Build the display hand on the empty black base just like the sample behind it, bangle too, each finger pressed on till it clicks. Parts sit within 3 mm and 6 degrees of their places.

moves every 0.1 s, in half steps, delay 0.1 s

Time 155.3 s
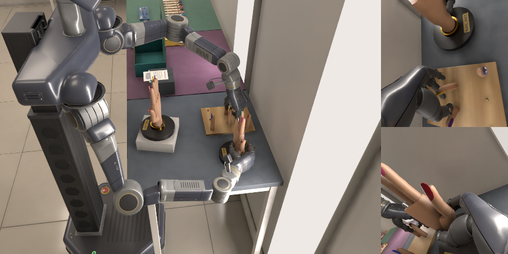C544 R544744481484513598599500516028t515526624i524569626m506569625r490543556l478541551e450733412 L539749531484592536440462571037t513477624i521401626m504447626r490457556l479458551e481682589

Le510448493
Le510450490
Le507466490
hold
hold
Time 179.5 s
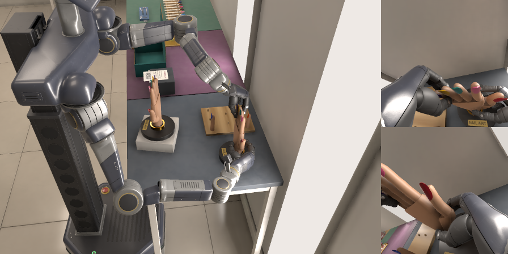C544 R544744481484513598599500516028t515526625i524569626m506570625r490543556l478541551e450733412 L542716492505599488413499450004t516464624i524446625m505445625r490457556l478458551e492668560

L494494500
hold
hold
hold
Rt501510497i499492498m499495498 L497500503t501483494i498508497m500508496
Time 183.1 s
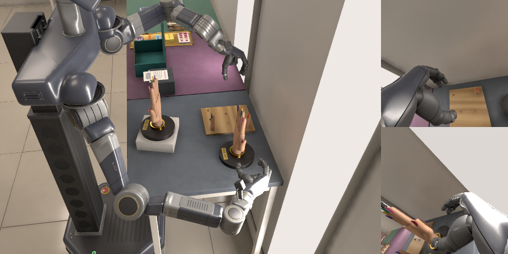C544 R550732446484513598599500516061t515509625i524585626m506585625r490540566l479539560e455723401 L540700532504599488413498451060t515491624i524416625m506415625r490460566l479461559e478662594

done
